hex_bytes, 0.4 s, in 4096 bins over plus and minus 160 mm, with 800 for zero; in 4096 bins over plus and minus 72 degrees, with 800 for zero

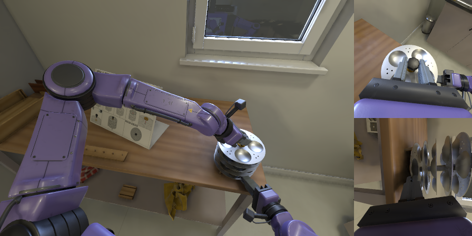R 265 561 277, -22 32 92, -7 -95 31, 4. L 240 413 361, 75 63 22, 29 0 -96, 30. Base. Head 27 41. Camera 1413, 0 66 75, 100 0 0

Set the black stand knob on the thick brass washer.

800800800800800800FF87F98098048008008008F7800800800800800
